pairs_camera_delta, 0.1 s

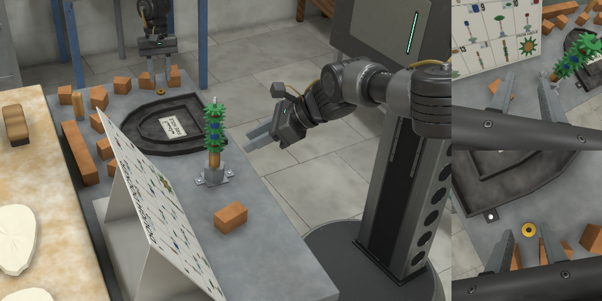R -194 -217 1753, 4 91 42, -97 14 -21, 38. L 54 -21 1268, -76 40 51, 19 -61 77, 34. Base. Camera 985, 2 -78 -62

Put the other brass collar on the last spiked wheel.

R: position x=+0 y=+15 z=+12 | L: position x=+0 y=+0 z=+0 rotation rx=+0.0 ry=+0.0 rz=+0.0
